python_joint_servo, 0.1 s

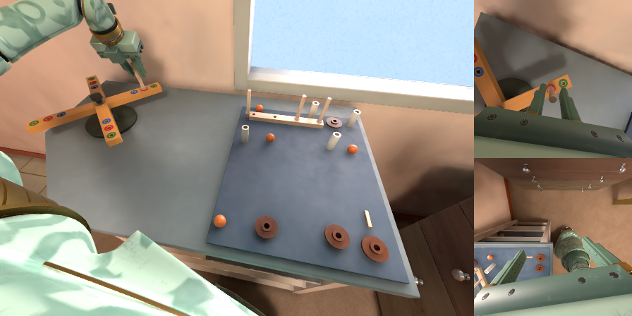R joints 153 73 -113 116 -117 137 -130, 390 -362 258, 0 0 -100, -84 -54 0, 110. L joints 106 82 -86 84 -129 97 0, 513 600 135, 30 15 -94, 47 -88 0, 27. Torso joints 246. Base. Head 30 52. Camera 171 38 433, 53 31 -79, 50 -87 0
right.servo_j([2.674, 1.274, -1.970, 2.026, -2.035, 2.388, -2.276])
right.gripper.move(0.110)
left.servo_j([1.847, 1.436, -1.496, 1.463, -2.257, 1.695, 0.003])
left.gripper.move(0.027)
torso.move(0.246)
base.move(0.000, 0.000, 0.000)
head.move(0.524, 0.906)

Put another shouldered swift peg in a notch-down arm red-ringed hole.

left.servo_j([1.879, 1.428, -1.481, 1.456, -2.285, 1.757, -0.031])
